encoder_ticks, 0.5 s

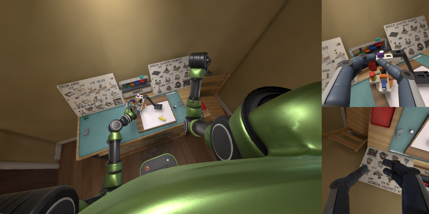R joints 18 20 123 -35 -92 -137, 558 -453 364, 34 -19 -92, -24 93 -28, 34, tips 0 -26 145, 12 25 147, -12 25 146. L joints -12 -11 111 61 -55 19, 565 19 233, 93 -34 -16, -37 -89 -28, 10, tips 0 13 144, 12 -7 142, -12 -20 147. Torso joints 761. Base. Camera 96 -23 890, 47 -16 -87, -33 -94 0
2251,2273,3442,1644,1001,493,34,0,-26,145,12,25,147,-12,25,146,1916,1922,3308,2743,1419,2260,10,0,13,144,12,-7,142,-12,-20,147,761,0,0,2048

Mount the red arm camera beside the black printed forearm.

2251,2272,3444,1645,1000,492,34,0,-25,145,12,25,147,-12,24,146,1791,2001,3189,2805,1545,2107,0,0,4,141,12,-8,143,-12,-3,141,761,0,0,2048
